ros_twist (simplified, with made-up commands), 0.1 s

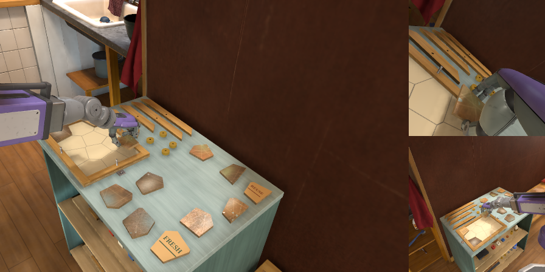R 594 291 65, 14 5 -99, 93 34 15, 47, tips 16 14 122, 24 78 123, 6 76 123, -8 30 71, -17 31 64. Base. Camera 339 -550 719, 46 67 -58, 86 -50 10

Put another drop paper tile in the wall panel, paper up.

twist: {linear: {x: 0.005, y: -0.002, z: -0.119}, angular: {x: -0.01, y: 0.00, z: 0.04}}
gripper: {position: 0.033}
thumb: {thumb_x: 0.000, thumb_y: 0.000, thumb_z: 0.000}
index: {index_x: 0.000, index_y: 0.000, index_z: 0.000}
middle: {middle_x: 0.000, middle_y: 0.000, middle_z: 0.000}
ring: {ring_x: 0.000, ring_y: 0.000, ring_z: 0.000}
little: {little_x: 0.000, little_y: 0.000, little_z: 0.000}
cmd_vel: {linear: {x: 0.000, y: 0.000}, angular: {z: 0.00}}
